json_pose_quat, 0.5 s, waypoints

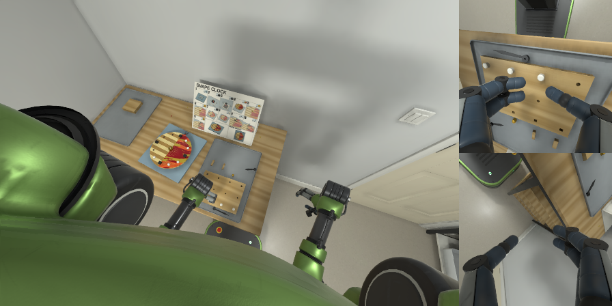R 384 -253 978, 24 35 -91, 52 74 42, 56, tips 0 -37 145, 12 36 147, -12 36 147. L 247 197 913, 0 -31 -95, 0 95 -31, 28, tips 0 23 130, 12 -22 131, -12 -22 131. Base. Camera 91 22 1828, 43 16 -89, 34 -94 0
{"right": {"position": [0.384, -0.253, 0.978], "rotation": [0.064, 0.293, 0.931, 0.208], "gripper": 0.056, "thumb": [0.000, -0.037, 0.145], "index": [0.012, 0.036, 0.147], "middle": [-0.012, 0.036, 0.147]}, "left": {"position": [0.247, 0.197, 0.913], "rotation": [0.002, 0.001, 0.988, -0.156], "gripper": 0.028, "thumb": [0.000, 0.023, 0.130], "index": [0.012, -0.022, 0.131], "middle": [-0.012, -0.022, 0.131]}, "base": [0.000, 0.000, 0.000]}

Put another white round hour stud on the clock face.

{"left": {"position": [0.247, 0.198, 0.882], "rotation": [-0.002, 0.000, 0.988, -0.157], "gripper": 0.016, "thumb": [0.000, 0.017, 0.130], "index": [0.012, -0.016, 0.131], "middle": [-0.012, -0.015, 0.131]}}
